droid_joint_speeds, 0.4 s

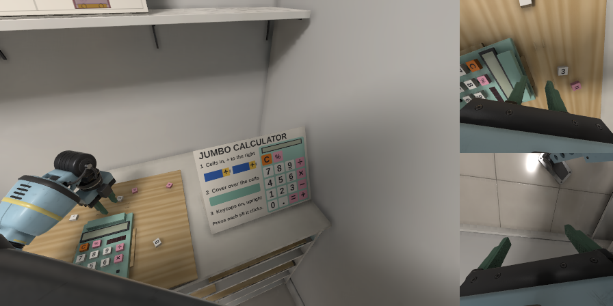R joints -3 28 -50 52 -163 22 -102, 40 -337 445, 1 0 -100, 62 79 0, 110. L joints 20 49 0 92 -130 100 90, 388 517 867, 1 -1 -100, 100 -2 1, 38. Torso joints 505. Base. Head 12 41. Camera 113 18 1438, 74 16 -66, 21 -98 0

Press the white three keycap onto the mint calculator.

[0.00, 0.00, 0.00, 0.00, 0.00, 0.00, 0.00, 0.00, 0.57, -0.14, -0.32, -0.74, -0.17, -0.17, 0.34, 0.65, 0.000, 0.000, 0.000, 0.000, 0.00, 0.00]
